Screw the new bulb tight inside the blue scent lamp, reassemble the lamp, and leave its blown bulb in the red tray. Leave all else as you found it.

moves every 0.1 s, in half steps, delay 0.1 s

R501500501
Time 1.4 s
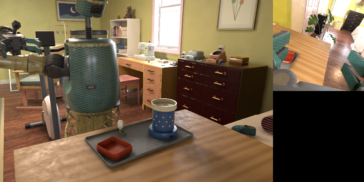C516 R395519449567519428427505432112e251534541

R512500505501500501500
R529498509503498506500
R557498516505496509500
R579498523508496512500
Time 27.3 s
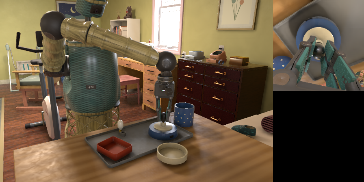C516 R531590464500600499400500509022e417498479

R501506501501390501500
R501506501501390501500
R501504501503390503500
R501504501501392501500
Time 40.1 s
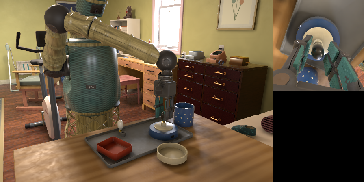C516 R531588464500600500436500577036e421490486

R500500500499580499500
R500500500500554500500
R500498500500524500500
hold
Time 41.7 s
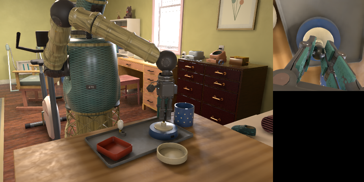C516 R532589464500600500476500597022e424485491

R501504501501396501500
R501504501503390500500
R501504501503390500500
R501504501503390500500
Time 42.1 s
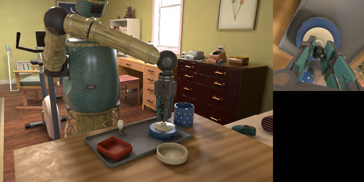C516 R532589464500600500415500553022e420493483

R501504501503390500500
R501504501503388500500
R500504503501388501500
R500504503501390501500
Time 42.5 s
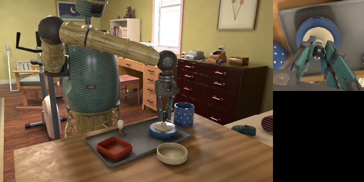C516 R532589464500600500403500474022e416502476

R500504503501392501500
R500504503501392501500
R500504503501394501500
R500504503501396501500
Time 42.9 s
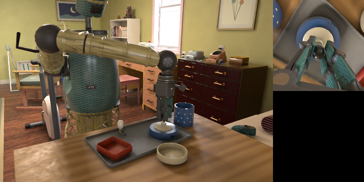C516 R532589464500600499452500412022e413510472

R501502501501396501500
R501502501501394501500
R500502500501394501500
R500502500501394501500
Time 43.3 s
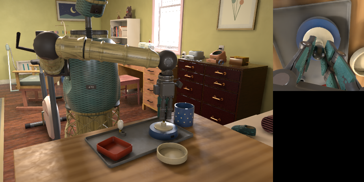C516 R532589464500600500528500404022e412517469

R501502501501396501500
R501502501501396501500
R500502500500394500500
R501502501500394500500
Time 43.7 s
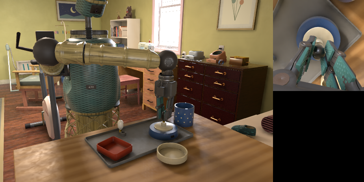C516 R532589464500600500588500452022e412523467

R501500501500396500500
R501500501501396501500
R501500501500396500500
R501500501500396500500
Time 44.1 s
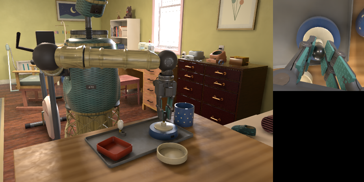C516 R531589464500600500596500528022e412528466

R501498501500396500500
R503496500500406500500
R503494500500426500500
R503492500500452500500
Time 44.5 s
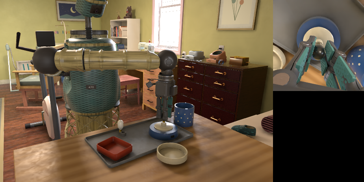C516 R531588464500600500553500585022e412531465

R501492501
R501492501
hold
hold
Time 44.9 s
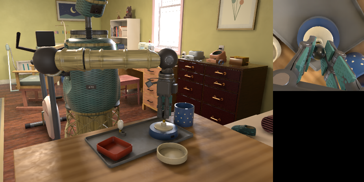C516 R531587464499600500540500592022e412532465

R500496500
R500484500
R499470499499500499500
R493472495493506493500
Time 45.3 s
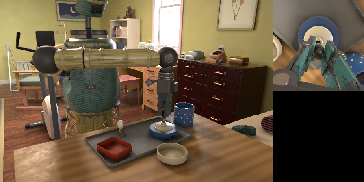C516 R532585464500600500540500591022e412531465

R484484488488512484500
R467492476484514479500
R451494463483516478500
R433496452484518479500
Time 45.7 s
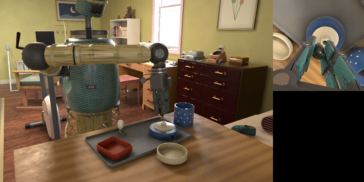C516 R527581460511599489548504587022e403527463

R422496446485516481500
R420498443485514481500e390510486
R421500442487514482500
R422502443485516481500
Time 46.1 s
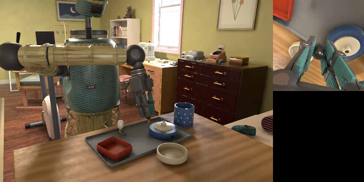C516 R510581448524594476559506580022e379527459

R424504445484516479500
R428512449481516479500e402524502
R436518453481518479500e412530504
R447522462483518478500e425530506
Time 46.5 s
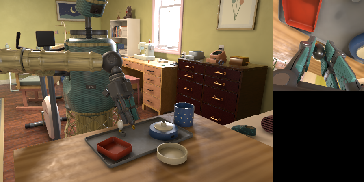C516 R493583437534585461570505571022e357531459

R455524468481518476500e433534506
R465528473483516481500e449542503
R474530480485514484500e464538502
R484526488488510487500e474534501
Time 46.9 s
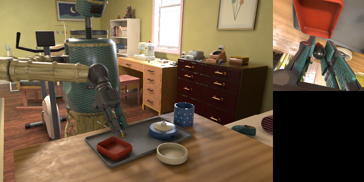C516 R484588430540574446579502561022e342538460

R488520492492508491500e484526501
R493512495
hold
R500500500500500500500
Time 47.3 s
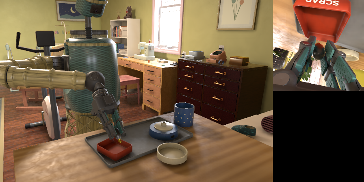C516 R482592428542568440582501557022e338544460

hold
R500500500
R496510496
R492522494
R490530495
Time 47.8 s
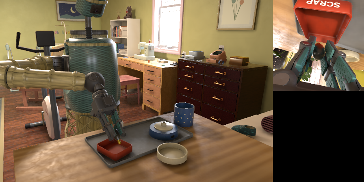C516 R481594427542569440582501557022e338544461

R495530497
R499526499
R500522500e499522499
R500514500e494516500
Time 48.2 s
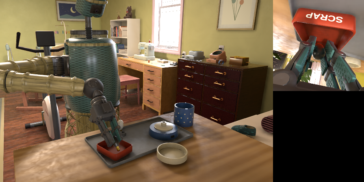C516 R480600427542568440582501558022e337547461

hold
hold
hold
R500500500500500500511
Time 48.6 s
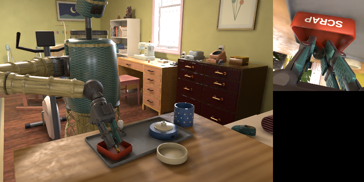C516 R480601427542568440582500558022e337549461

R500500500
hold
hold
hold
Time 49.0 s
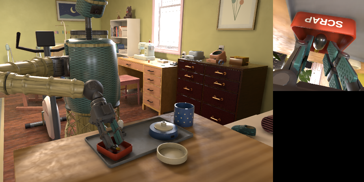C516 R480601427542568440582500558033e337549461

hold
hold
R501482501
R500464503500500500517
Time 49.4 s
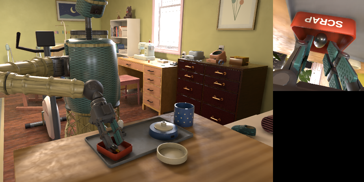C516 R480601427542568440582500558033e337549461

R501456510505494506500
R502460517509488513500e503458503
R503468519512482519500e510458502
R503478524516480524500e517460501
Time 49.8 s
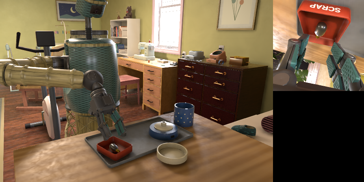C516 R480592429541573446578503563050e337542461

R504482529517478525500e520460501
R505486536517478522500
R506486543517478522500
R505490547517478525500
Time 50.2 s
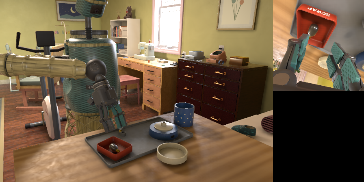C516 R481588436535586462566506575050e341533461

R506492551517480525500
R507496556516480524500
R508496557516478524500e541488495
R509498561517478525500e546492494
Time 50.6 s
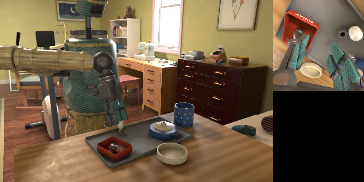C516 R482587448524595478551507586050e348527461

R508500557517478525500
R507500553516480524500
R505500547516482521500
R504502540515484519500
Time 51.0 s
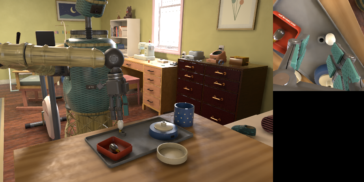C516 R484586460509599493536504593050e358525460

R503500530511486515500
R503500519505492509500
R501500510503496503500
R500500503501498501500
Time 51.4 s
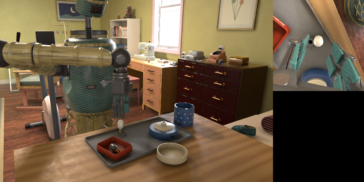C516 R485587466500600500527500596050e365524460

hold
hold
R497516500
R495532497500500500492
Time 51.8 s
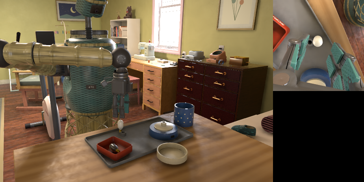C516 R485587466500600500527500596050e365524460

R493544495
R496546498
R499540501
R500530500
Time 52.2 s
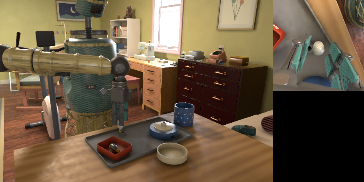C516 R483596465500600500527500596042e364528459

R500518500
hold
hold
R500498500500500500475
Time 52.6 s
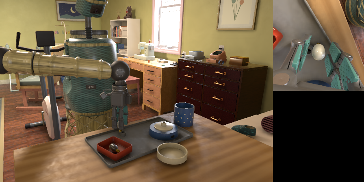C516 R483600465500600500527500596042e364530459

hold
hold
R501500501
hold
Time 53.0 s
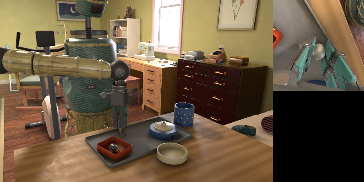C516 R483599465500600500527500596022e364530459

hold
R500500500500500500493
R500500500500500500504
hold
hold
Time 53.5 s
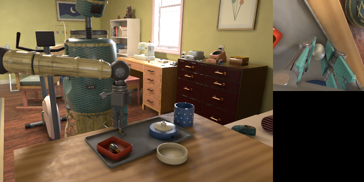C516 R483599465500600500527500596022e364530459

hold
R500482500
R503464500
R517448501
R535442501500498500500e534478505
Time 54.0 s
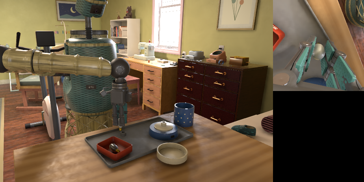C516 R484596465500600500527500596022e364528459

R561444499500494500500e558480505
R582454499499492501500e580482506
R595470498499494501500
R601484498500496500500
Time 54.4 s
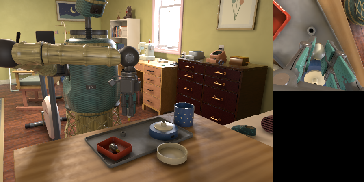C516 R496584465500600500523500597022e376524460

R601494498499496499500
R599498497497496497500
R592502498499496499500
R579504499499496499500
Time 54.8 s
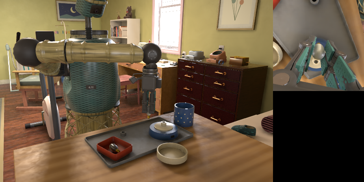C516 R517582464499600500520500598022e398523463

R558506499499496499500
R537506499499496499500
R518506500
hold
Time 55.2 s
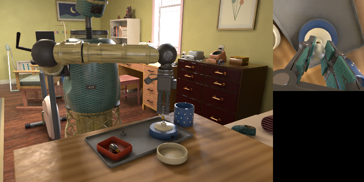C516 R531583464499600500517500599022e411525466

hold
hold
hold
R499508501
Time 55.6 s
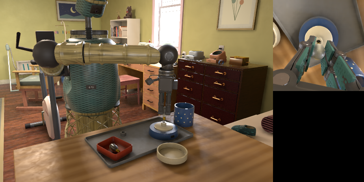C516 R531583464500600500517500599022e412525466

R497516500
R499520499
R500518500
R500516500
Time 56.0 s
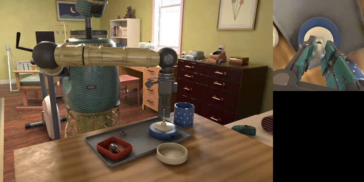C516 R531587464500600500517500599022e412527466

R500514500
hold
R500504500
hold
hold
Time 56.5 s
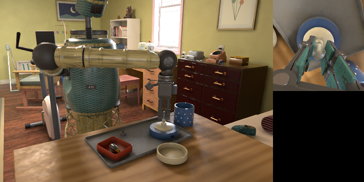C516 R531589464500600500517500599022e412528466

R500504500500524500500
R500506500500552500500
R500506500499576499500
R500506500499594499500
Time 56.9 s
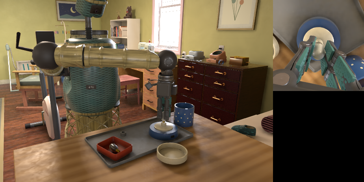C516 R531589464500600500541500591022e412527466

R499506499500600500500
R499506499500602500500
R499506499500604500500
R499506499500602500500
